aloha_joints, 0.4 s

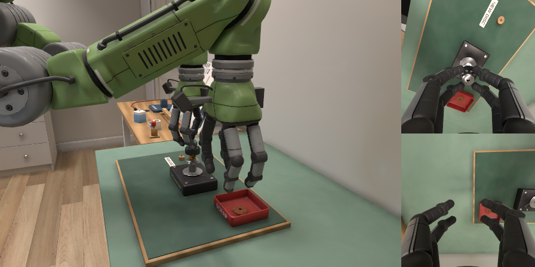R joints 14 -7 57 67 111 158 7, 492 -300 164, 0 0 -100, -1 100 0, 50, tips 18 -33 146, 18 33 146, -18 33 147, -18 -33 146. L joints -30 18 30 62 125 141 2, 518 -50 130, 0 0 -100, 89 46 0, 14, tips 18 15 147, 18 -15 147, -18 -14 146, -18 15 146. Torso joints 733. Base. Camera 296 -670 369, 35 88 -32, 93 -37 0
[-0.517, 0.313, 0.527, 1.078, 2.177, 2.470, 0.035, 0.11, 0.018, 0.015, 0.147, 0.018, -0.015, 0.147, -0.018, -0.014, 0.146, -0.018, 0.015, 0.146, 0.242, -0.121, 0.996, 1.163, 1.939, 2.756, 0.117, 0.39, 0.018, -0.033, 0.146, 0.018, 0.033, 0.146, -0.018, 0.033, 0.147, -0.018, -0.033, 0.146, 0.733, 0.000, 0.000, 0.000]

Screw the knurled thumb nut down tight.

[-0.516, 0.368, 0.393, 1.185, 2.140, 2.522, 0.860, 0.11, 0.019, 0.015, 0.147, 0.018, -0.015, 0.147, -0.018, -0.015, 0.146, -0.018, 0.015, 0.146, 0.242, -0.122, 0.996, 1.163, 1.939, 2.756, 0.116, 0.39, 0.018, -0.032, 0.146, 0.018, 0.032, 0.146, -0.018, 0.033, 0.147, -0.018, -0.032, 0.146, 0.733, 0.000, 0.000, 0.000]
